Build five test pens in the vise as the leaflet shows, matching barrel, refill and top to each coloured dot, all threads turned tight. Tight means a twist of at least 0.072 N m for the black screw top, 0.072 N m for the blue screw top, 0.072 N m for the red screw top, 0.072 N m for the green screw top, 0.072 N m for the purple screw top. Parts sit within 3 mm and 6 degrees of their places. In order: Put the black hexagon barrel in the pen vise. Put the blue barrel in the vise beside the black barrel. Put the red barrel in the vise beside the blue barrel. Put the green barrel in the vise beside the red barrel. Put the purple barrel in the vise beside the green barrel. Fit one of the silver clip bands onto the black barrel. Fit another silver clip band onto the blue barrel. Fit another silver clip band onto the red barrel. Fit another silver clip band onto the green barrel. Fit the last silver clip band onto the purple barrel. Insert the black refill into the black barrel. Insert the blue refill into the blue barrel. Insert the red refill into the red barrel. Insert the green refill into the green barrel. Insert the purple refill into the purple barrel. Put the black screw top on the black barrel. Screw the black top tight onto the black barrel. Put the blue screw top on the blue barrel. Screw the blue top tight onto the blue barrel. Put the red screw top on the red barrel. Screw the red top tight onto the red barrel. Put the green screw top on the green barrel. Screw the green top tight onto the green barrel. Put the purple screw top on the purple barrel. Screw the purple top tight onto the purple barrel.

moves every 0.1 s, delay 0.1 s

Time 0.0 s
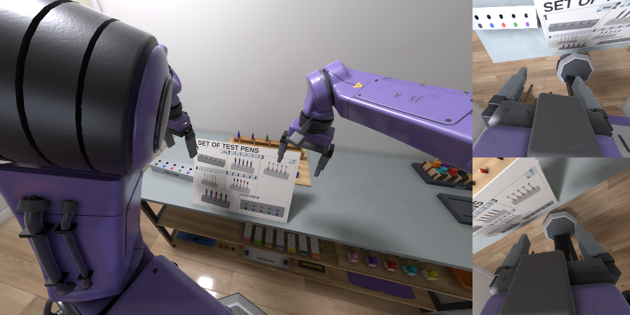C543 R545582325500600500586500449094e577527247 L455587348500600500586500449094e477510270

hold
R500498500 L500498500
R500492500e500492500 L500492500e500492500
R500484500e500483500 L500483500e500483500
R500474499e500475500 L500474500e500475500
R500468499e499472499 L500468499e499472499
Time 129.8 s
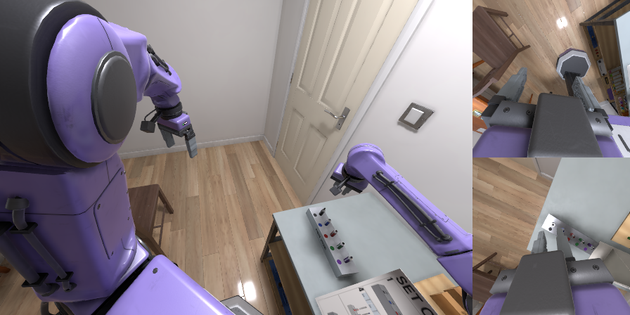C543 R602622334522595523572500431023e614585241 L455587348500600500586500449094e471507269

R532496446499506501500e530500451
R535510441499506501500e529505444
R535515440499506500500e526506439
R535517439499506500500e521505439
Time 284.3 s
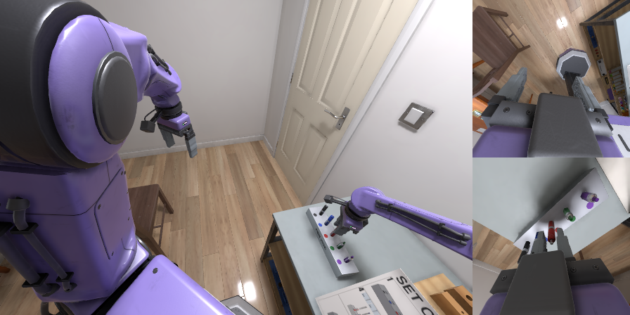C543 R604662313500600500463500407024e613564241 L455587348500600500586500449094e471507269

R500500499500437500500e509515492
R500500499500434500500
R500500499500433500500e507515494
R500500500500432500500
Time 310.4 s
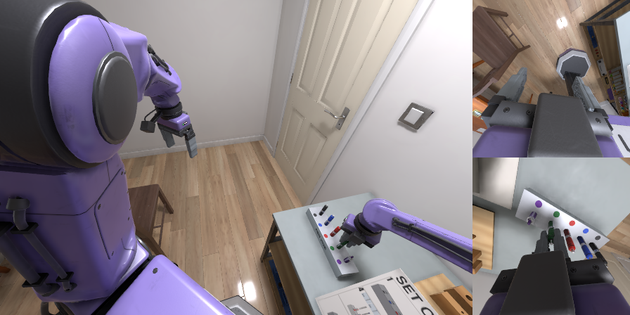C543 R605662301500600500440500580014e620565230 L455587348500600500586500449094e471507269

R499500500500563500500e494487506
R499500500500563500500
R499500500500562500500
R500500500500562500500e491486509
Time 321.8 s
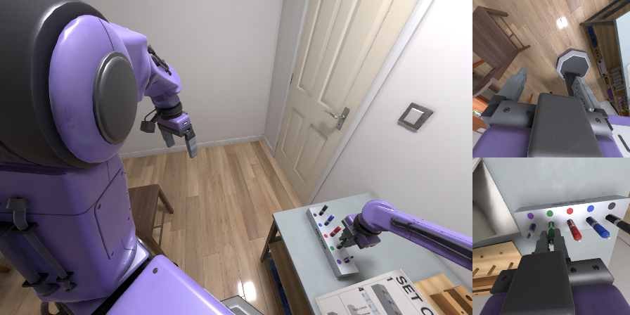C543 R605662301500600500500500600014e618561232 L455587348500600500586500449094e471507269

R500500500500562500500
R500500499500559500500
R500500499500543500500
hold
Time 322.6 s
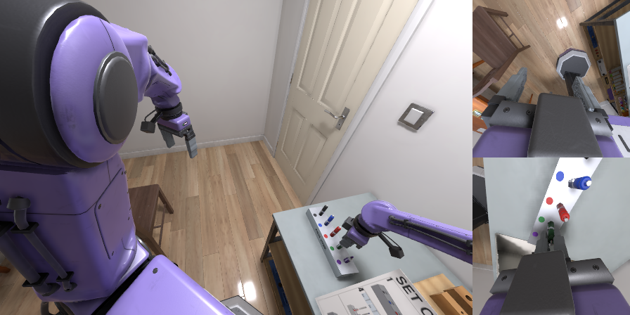C543 R605662301500600501573499568014e615555235 L455587348500600500586500449094e471507269

hold
hold
hold
R500500500500489500500e504505496
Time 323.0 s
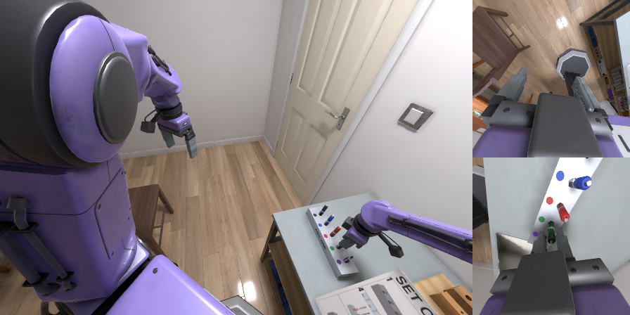C543 R605663301500600500574500568024e615556236 L455587348500600500586500449094e471507269

R500500499500470500500
R500500499500452500500
R500499500500441500500e510514490
R500500500500438500500
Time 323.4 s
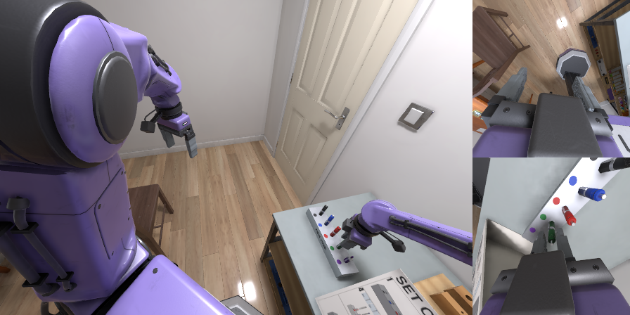C543 R605662301500600500538500593024e617559234 L455587348500600500586500449094e471507269

R500500500500438500500
R500500500500438500500e508514491
R500499500500438500500
R500500500500437500500
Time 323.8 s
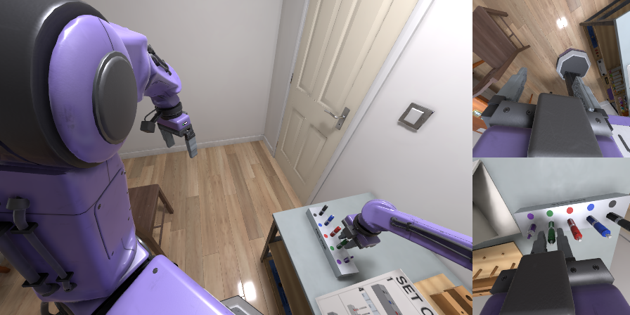C543 R605662301500600500467500594024e620564231 L455587348500600500586500449094e471507269

R500500500500437500500e506514493
R500500500500437500500
R500500500500438500500
R500500500500438500500e505514493
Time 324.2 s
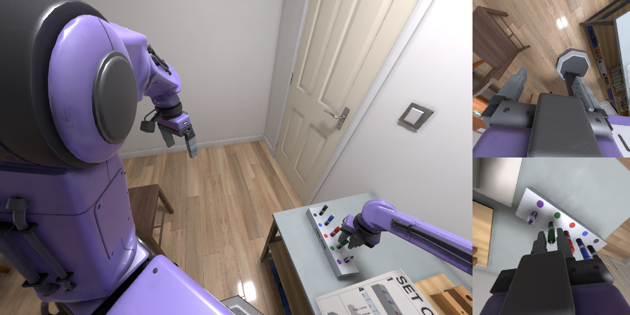C543 R605662301501600500413501549024e621568229 L455587348500600500586500449094e471507269

R500500500500438501500
R500500500500448501500
R501500500500468500500
R500500500500486500500
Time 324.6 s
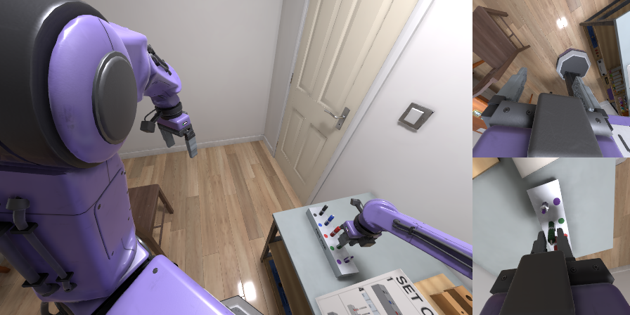C543 R605662301500600500401500489024e623571227 L455587348500600500586500449094e471507269

hold
hold
hold
R500500500500500500494
hold
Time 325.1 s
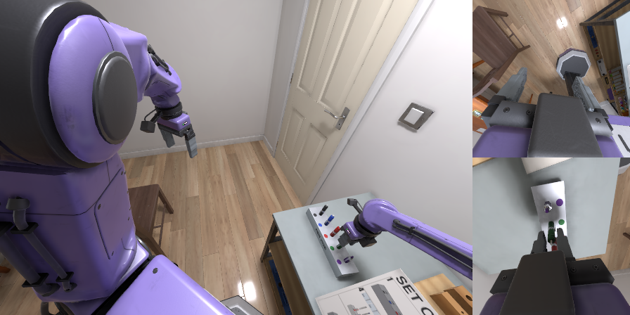C543 R605662301500600500401500486024e623571227 L455587348500600500586500449094e471507269

R500500500500500500494
hold
R500500500500501500495
hold
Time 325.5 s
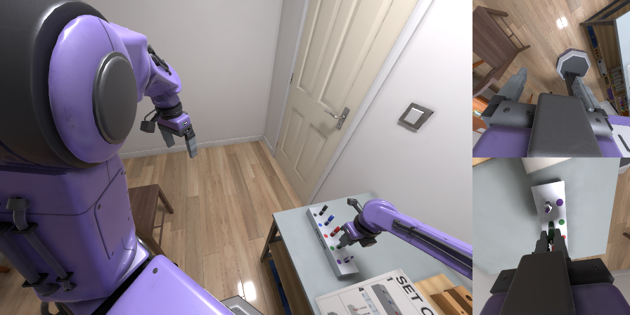C543 R605662301500600500401500486014e623571227 L455587348500600500586500449094e471507269

R500500500500503500500
R499500500500520500500
R499500500500539500500
R499500500500555500500e497490504
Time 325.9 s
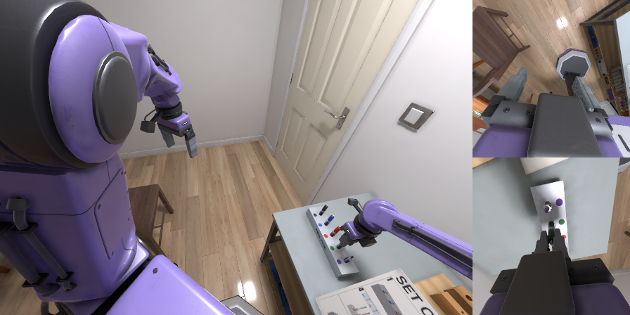C543 R605662301500600500400500497014e622570228 L455587348500600500586500449094e471507269

R500500500500561500500
R500500500500562500500e497491504
R500500500500562500500
R500500500500562500500
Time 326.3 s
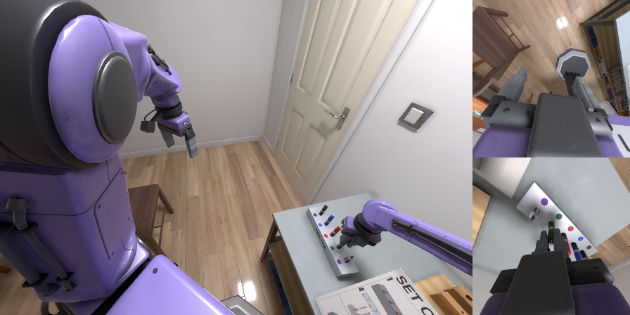C543 R605662301500600500421500562014e621567229 L455587348500600500586500449094e471507269

R500500500500563500500e495487505
R500500500500563500500
R500500500500563500500
R500500500500562500500e493488508
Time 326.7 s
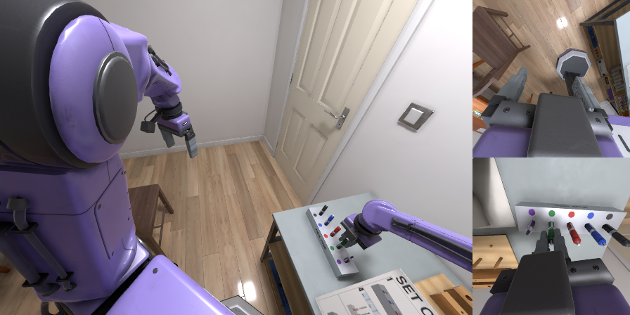C543 R605662301500600500482500598014e619562231 L455587348500600500586500449094e471507269

R500500499500562500500
R500500499500562500500
R500500499500559500500
R500500500499543500500
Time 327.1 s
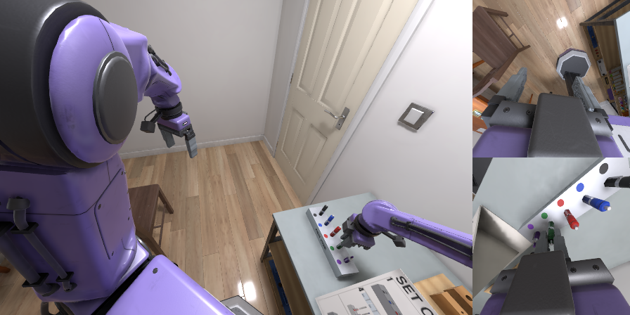C543 R605662301500600501551499586014e616557234 L455587348500600500586500449094e471507269

hold
hold
hold
hold
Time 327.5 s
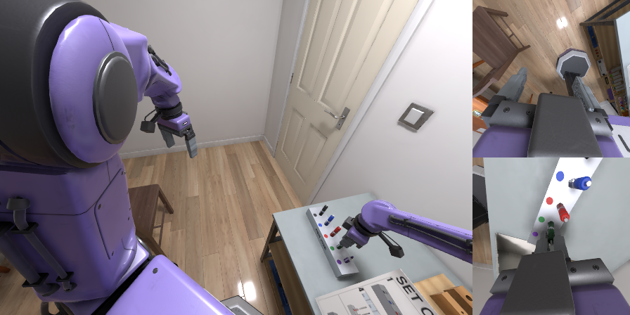C543 R605662301500600500574500568014e615556235 L455587348500600500586500449094e471507269

R500500499500500500510
hold
hold
hold
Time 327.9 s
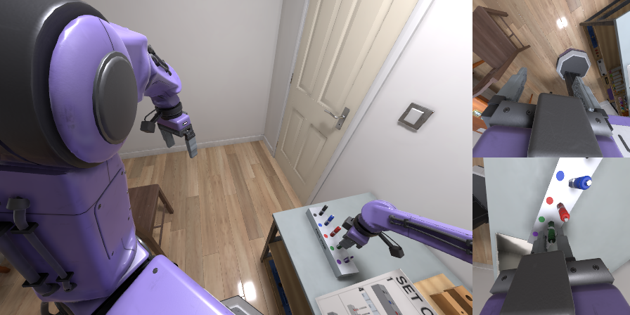C543 R605662301500600500574500568024e615556235 L455587348500600500586500449094e471507269

R500500500500489500500e504506497
R500500500500470500500
R500500500500452500500
R500500500500441500500e510516491
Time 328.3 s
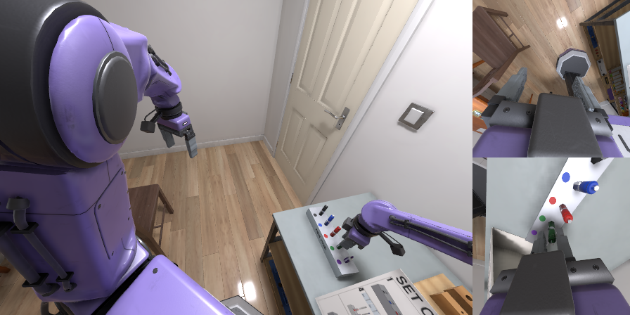C543 R605662301500600500554500584024e617558234 L455587348500600500586500449094e471507269

R500500500500438500500
R500500500500437500500
R500500500500438500500
R500500500500438500500e507514492
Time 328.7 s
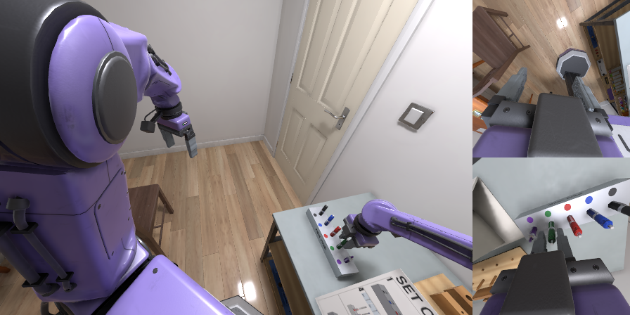C543 R605662301500600500484500599024e619563231 L455587348500600500586500449094e471507269

R500500500500438500500
R500500500500438500500
R500500500500437500500
R500500500500437500500e505512493
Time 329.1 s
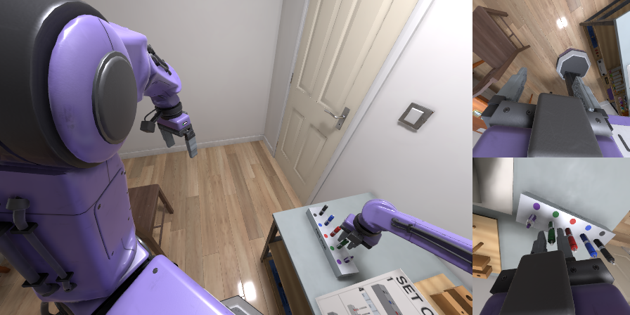C543 R605662301500600500423501564024e621567229 L455587348500600500586500449094e471507269

R500500500500437500500
R500500500500438500500
R500500500500449501500e504511493
R500500500500468501500
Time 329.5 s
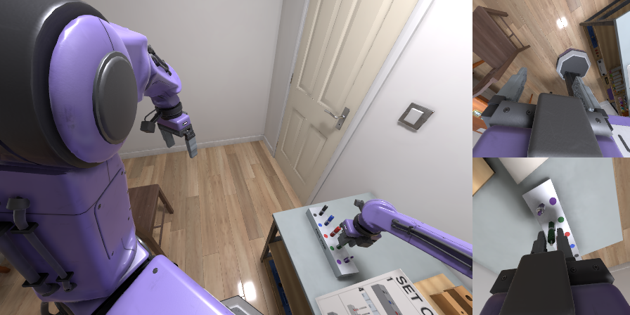C543 R605662301500600500400500498024e622571228 L455587348500600500586500449094e471507269

hold
hold
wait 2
R500500500500500500494
hold
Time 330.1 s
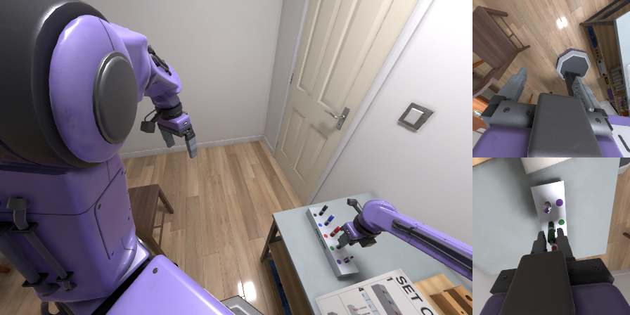C543 R605663301500600500401500486024e623572227 L455587348500600500586500449094e471507269

hold
hold
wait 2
R500499500501500500494
hold
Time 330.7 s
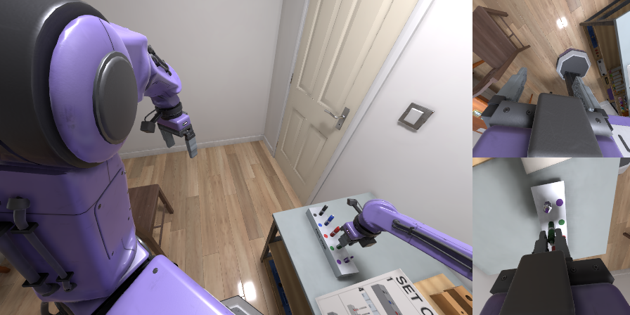C543 R605663301500600500401500486014e623572227 L455587348500600500586500449094e471507269

R500499500500500500495
hold
R500500500500511500500
R500500500500530500500
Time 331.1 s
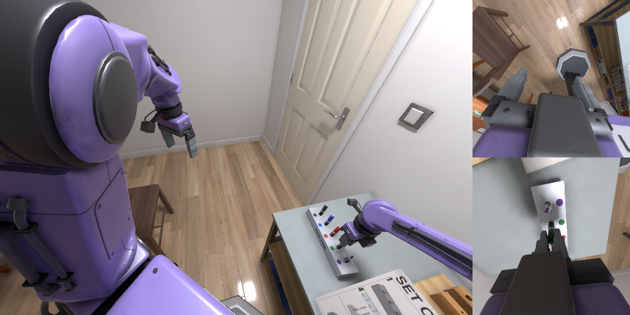C543 R605662301500600500401500486014e623572227 L455587348500600500586500449094e471507269

R500500500500549500500
R500500500500559500500e497489504
R500500500500562499500
R500500500500562499500
